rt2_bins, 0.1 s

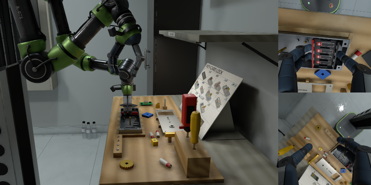R 431 -289 325, -14 -16 -98, -79 62 1, 60, tips 0 -39 146, 12 38 146, -12 38 146. L 441 82 55, 0 0 -100, 0 100 0, 56, tips 0 37 145, 12 -37 147, -12 -37 147. Base. Camera 438 -1057 465, 5 96 -27, 100 -6 0

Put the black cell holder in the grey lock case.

0 128 128 128 128 128 128 134 128 128 128 128 128 128 128 128 128 128 128 127 128 128 128 170 128 128 128 128 128 128 128 128 128 128 128 128
